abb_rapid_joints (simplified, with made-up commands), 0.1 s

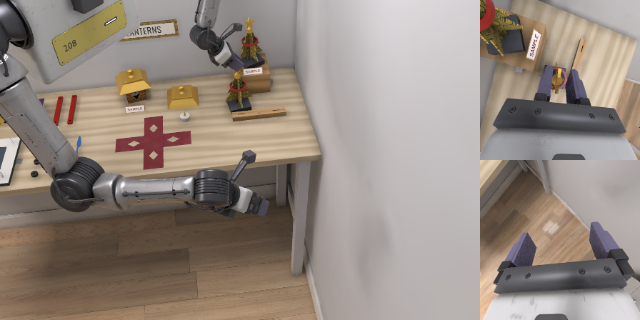R joints 22 1 -26 84 41 -85 110, 504 16 297, 3 58 -81, 99 12 12, 94. L joints -39 78 -55 106 -35 -63 -16, 46 572 197, 39 51 -76, 79 -61 0, 26. Torso joints 689. Base. Camera 1012 -600 1263, -45 54 -72, 79 61 -4
T_ROB_R: MoveAbsJ [22.0,0.6,-25.8,84.2,41.0,-85.2,109.7], v10, fine, tool0;
T_ROB_R: g_MoveTo 94.0;
T_ROB_L: MoveAbsJ [-39.3,78.2,-54.8,106.0,-35.1,-62.6,-16.4], v10, fine, tool0;
T_ROB_L: g_MoveTo 25.6;
Set_torso [688.6];
Set_base [0.0,0.0,0.0];

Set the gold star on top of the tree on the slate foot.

T_ROB_L: MoveAbsJ [-42.4,80.9,-56.0,112.5,-36.0,-68.3,-15.0], v300, fine, tool0;
